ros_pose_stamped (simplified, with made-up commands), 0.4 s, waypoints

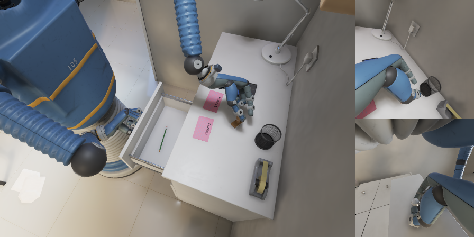R 391 9 73, 82 30 -49, 0 85 53, 12, tips 30 47 176, 32 99 179, 11 72 102, -19 69 90. L 891 113 310, 61 -55 -58, -51 -83 25, 12, tips 27 -48 198, 29 -102 201, 11 -70 117, -18 -65 103. Camera 812 -386 1057, -23 44 -87, 93 37 -6
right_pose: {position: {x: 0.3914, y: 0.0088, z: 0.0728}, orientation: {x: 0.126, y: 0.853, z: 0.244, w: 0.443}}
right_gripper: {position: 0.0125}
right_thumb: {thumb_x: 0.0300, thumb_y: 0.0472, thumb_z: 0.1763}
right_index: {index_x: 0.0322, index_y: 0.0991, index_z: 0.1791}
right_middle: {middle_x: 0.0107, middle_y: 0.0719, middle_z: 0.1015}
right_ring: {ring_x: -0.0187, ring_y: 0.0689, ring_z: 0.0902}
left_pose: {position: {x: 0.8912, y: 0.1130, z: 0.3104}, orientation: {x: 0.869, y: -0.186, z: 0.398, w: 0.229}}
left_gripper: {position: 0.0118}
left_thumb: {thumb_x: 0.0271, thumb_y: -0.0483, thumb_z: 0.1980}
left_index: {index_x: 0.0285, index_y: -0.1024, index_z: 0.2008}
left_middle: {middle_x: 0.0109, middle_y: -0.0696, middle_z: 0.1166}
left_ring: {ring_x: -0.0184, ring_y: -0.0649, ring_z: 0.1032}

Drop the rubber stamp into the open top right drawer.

right_pose: {position: {x: 0.3843, y: 0.0092, z: 0.0743}, orientation: {x: 0.122, y: 0.856, z: 0.245, w: 0.439}}
right_gripper: {position: 0.0000}
right_thumb: {thumb_x: 0.0315, thumb_y: 0.0660, thumb_z: 0.1691}
right_index: {index_x: 0.0349, index_y: 0.0808, index_z: 0.1695}
right_middle: {middle_x: 0.0108, middle_y: 0.0720, middle_z: 0.1014}
right_ring: {ring_x: -0.0187, ring_y: 0.0690, ring_z: 0.0902}
left_pose: {position: {x: 0.8547, y: 0.1355, z: 0.3156}, orientation: {x: 0.871, y: -0.184, z: 0.395, w: 0.226}}
left_gripper: {position: 0.0335}
left_thumb: {thumb_x: 0.0265, thumb_y: -0.0332, thumb_z: 0.1976}
left_index: {index_x: 0.0261, index_y: -0.1165, index_z: 0.2003}
left_middle: {middle_x: 0.0109, middle_y: -0.0697, middle_z: 0.1190}
left_ring: {ring_x: -0.0184, ring_y: -0.0647, ring_z: 0.1056}
